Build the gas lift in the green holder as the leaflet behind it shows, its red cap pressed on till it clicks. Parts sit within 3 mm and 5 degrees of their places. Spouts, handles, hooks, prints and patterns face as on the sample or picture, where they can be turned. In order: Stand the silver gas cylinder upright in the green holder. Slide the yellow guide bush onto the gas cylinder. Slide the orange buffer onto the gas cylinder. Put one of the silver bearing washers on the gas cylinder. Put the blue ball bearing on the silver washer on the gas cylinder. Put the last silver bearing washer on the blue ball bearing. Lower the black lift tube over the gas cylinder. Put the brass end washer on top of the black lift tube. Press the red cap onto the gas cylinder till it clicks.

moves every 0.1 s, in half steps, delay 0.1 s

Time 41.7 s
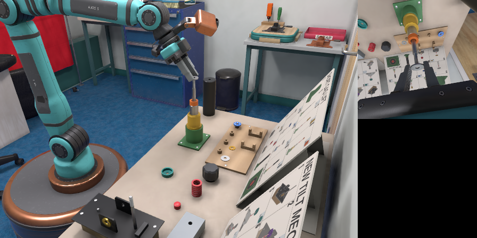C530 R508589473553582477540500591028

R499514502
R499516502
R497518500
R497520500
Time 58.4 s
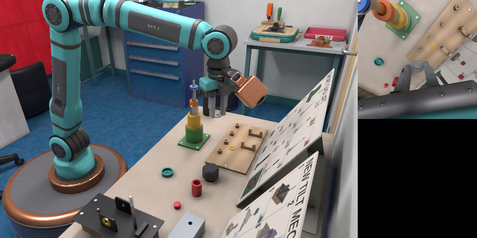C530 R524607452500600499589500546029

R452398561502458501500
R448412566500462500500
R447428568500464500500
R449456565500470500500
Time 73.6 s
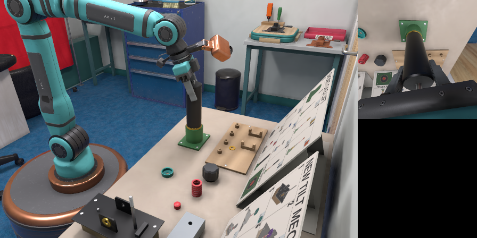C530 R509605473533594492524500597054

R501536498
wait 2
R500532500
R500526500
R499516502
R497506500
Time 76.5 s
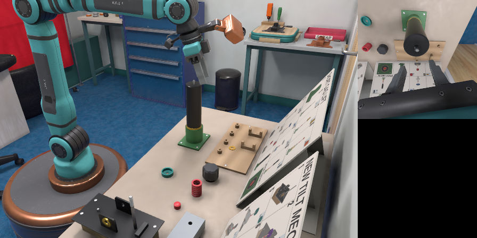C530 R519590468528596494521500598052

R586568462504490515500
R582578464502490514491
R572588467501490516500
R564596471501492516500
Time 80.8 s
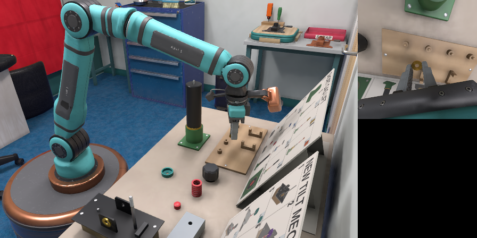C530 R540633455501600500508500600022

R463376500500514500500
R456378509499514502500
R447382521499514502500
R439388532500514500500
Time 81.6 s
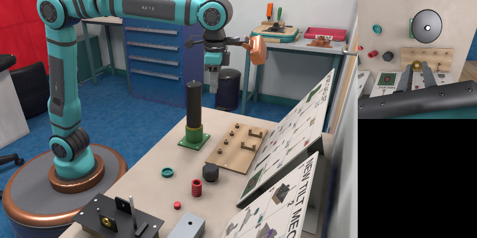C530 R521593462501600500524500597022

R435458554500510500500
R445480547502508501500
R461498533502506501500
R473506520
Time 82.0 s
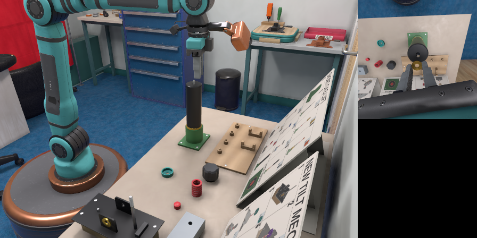C530 R510586471501600500530500595022

R487506508500502500500
hold
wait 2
R499502502
R499508502
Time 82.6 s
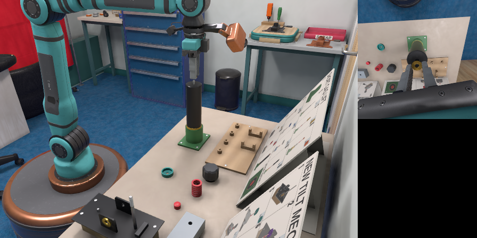C530 R508587473500600500532500595022

R498512503
R496512502
R496510502
R497510500
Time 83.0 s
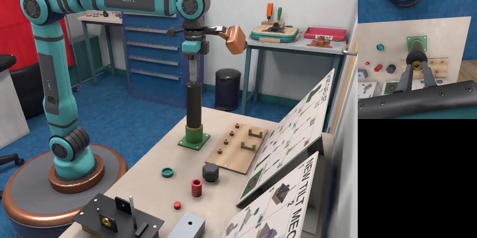C530 R508589473500600500532500595022

R497512500
R497512500
R499512502
R500510500
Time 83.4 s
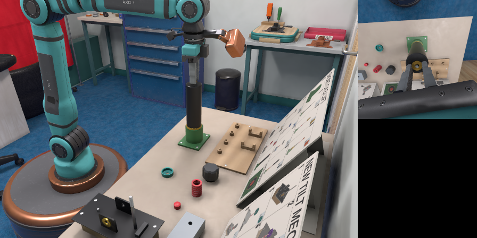C530 R508592473500600500532500595022

R500506500
R497502500
hold
hold
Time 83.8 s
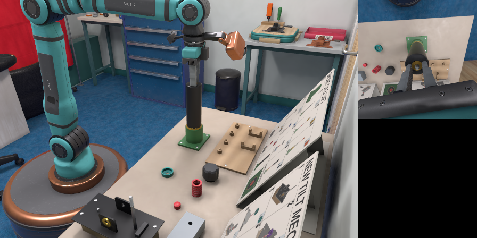C530 R508593473500600500532500595022

hold
hold
R499498502500500500516
hold
hold
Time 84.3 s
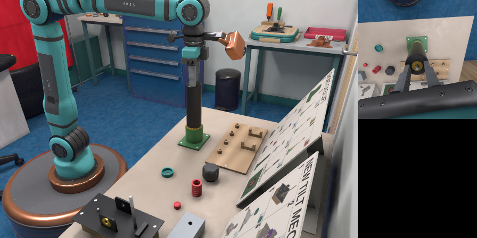C530 R508593473500600500532500595038

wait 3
R497490500
R498480499
R498462493
R494452481
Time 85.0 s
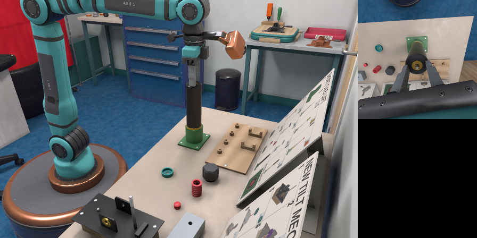C530 R508592473500600500532500595038

R487460450500502497500
R481482418498504493500
R477512393497506490500
R476534385496508489497
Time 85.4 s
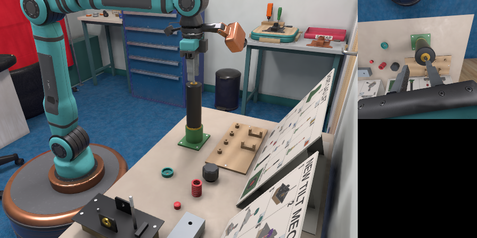C530 R506586465502600500533500595038

R476552385494508488500
R474562388492508487500
R474568391492508487500
R474572394492508487500
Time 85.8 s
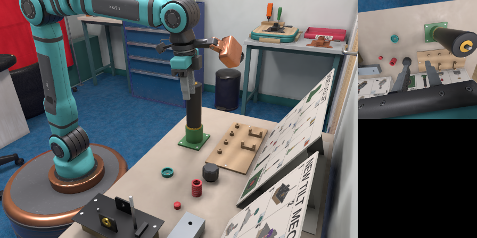C530 R502595442510599496538499593035

R476578398492508487500
R475580399492508487497
R476584402492508487500
R476586405492508487500
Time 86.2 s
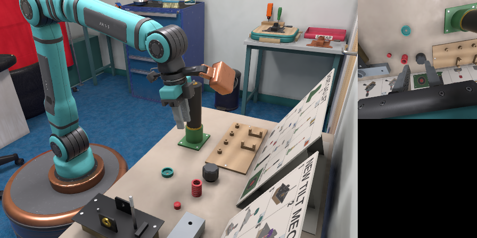C530 R497610423518598492542499591032

R476588408492508487500
R477588410491508488500
R478588416493508490500
R481584426493508490500
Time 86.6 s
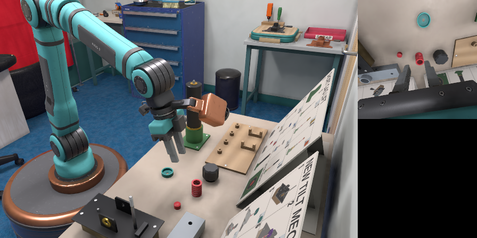C530 R494624408524596488546500589032

R484572438494506491500
R487560453493506492500
R491540468
R494526481497502498500
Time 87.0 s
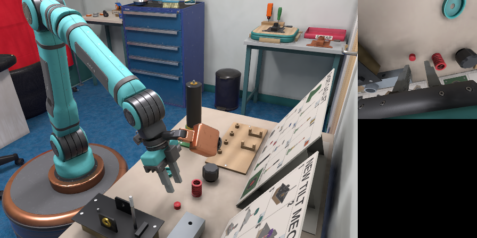C530 R491638395530594483550500587032

R497512490
hold
hold
hold
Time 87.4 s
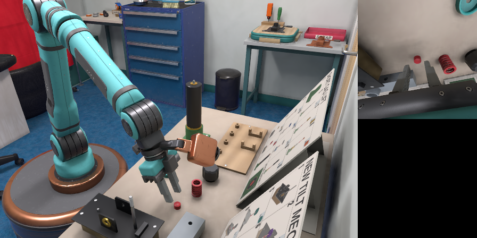C530 R490642393530594482551500586032

R502500501
R503506500
R507518498
R508528496
R510530497
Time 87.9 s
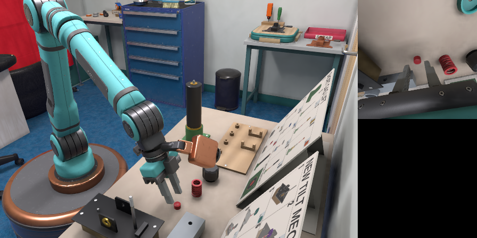C530 R491644392530594482551500586032

R507526498
R506516499
R503510500
hold
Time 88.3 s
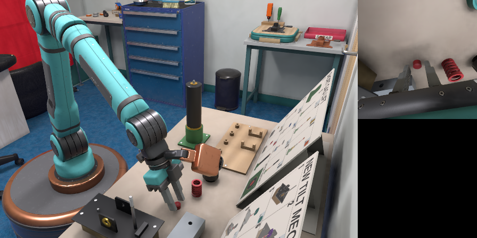C530 R493649391530594482551500586032

hold
R499498502
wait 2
R499498502500500497468
hold
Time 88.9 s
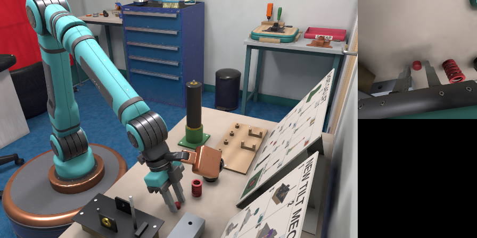C530 R493650391530594482551500586032

hold
hold
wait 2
R499488502
R499478502
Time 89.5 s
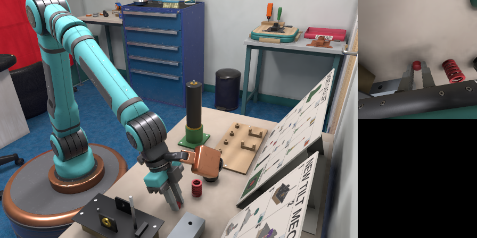C530 R493650391531593482551500586018

R500460510
R502444521
R505424541
R507412560500498500500
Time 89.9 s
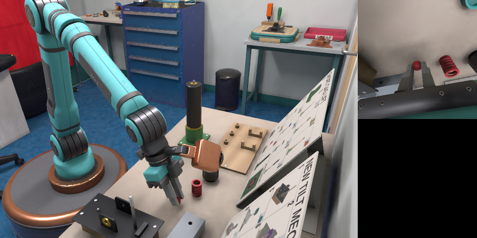C530 R493644393531593482551500586018

R511406578
R513404590500496500500
R514404595500494500500
R516406596
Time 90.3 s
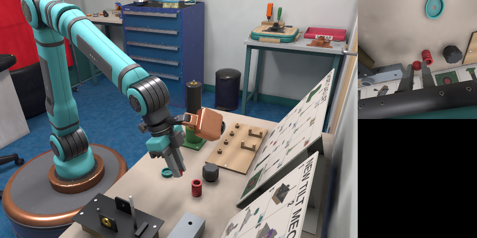C530 R495628405531593482550500587018

R516408599500494500500
R518410600
R516412602501494498500
R517414605
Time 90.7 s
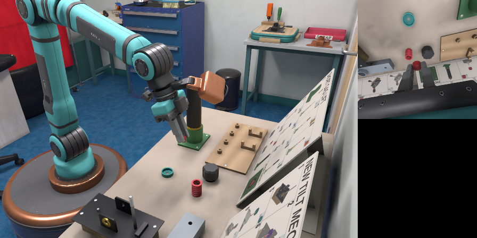C530 R498612423532593482547501588018

R517416608501494498500
R519420609
R519424609500494500500
R520430610
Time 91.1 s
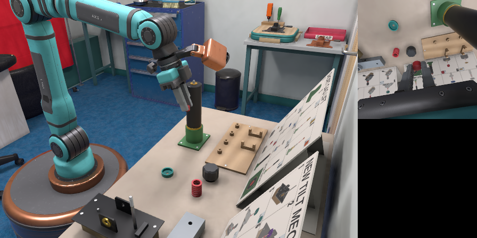C530 R502597442533593483544500590018

R519438612502494501500
R520450607
R518468593501496498500
R514486578
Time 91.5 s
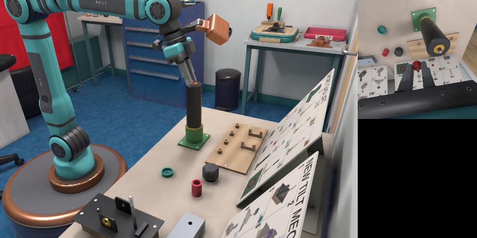C530 R506585464532593485541501591018

R509500554501498498500
R506508532
R502508514
R499504504
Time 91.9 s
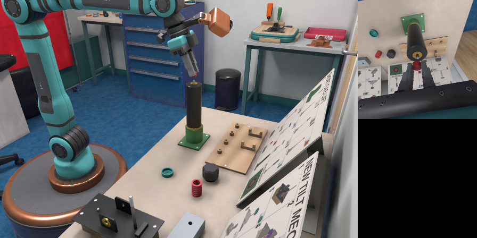C530 R508585473533593485541500591018

hold
hold
hold
R497504500
R497510500
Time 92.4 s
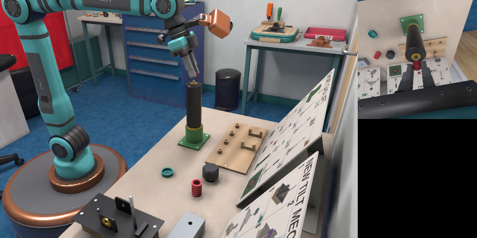C530 R508586473533593485540500591018

R497514500
R499514502
R499512502
R499512502
